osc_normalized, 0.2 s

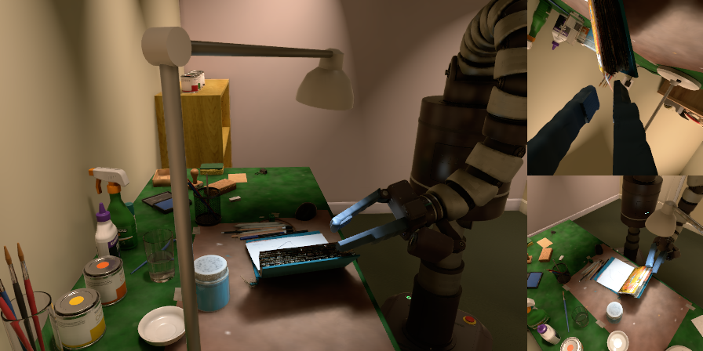R 687 -105 148, 75 -61 -25, 36 70 -62, 26. Camera 1293 143 523, -76 -55 -34, -59 81 0

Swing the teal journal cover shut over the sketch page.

[-0.100, -0.119, 0.111, 0.161, -0.229, -0.090, 0.55]
